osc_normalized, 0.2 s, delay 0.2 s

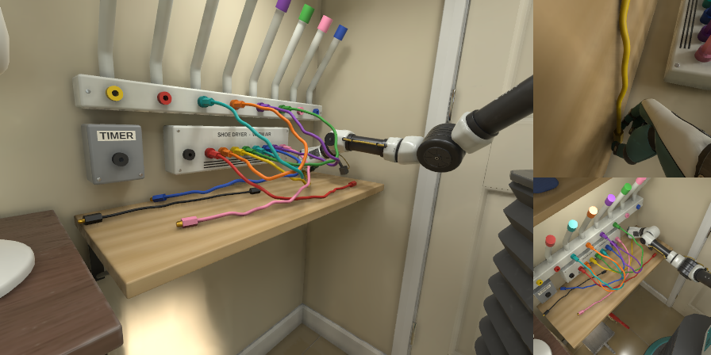R 639 -625 795, 40 -71 -58, 83 55 -9, 12, tips 15 28 125, 15 66 125, 7 43 74, -10 41 66, -22 39 59. Base. Camera 346 381 979, 41 -89 -20, -91 -42 3

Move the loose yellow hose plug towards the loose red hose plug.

[0.000, 0.000, 0.000, 0.000, 0.000, 0.000, 0.97, 0.000, 0.007, -0.006, 0.000, -0.022, 0.001, 0.000, 0.000, 0.000, 0.000, 0.000, 0.000, 0.000, 0.000, 0.000, 0.000, 0.000, 0.000]
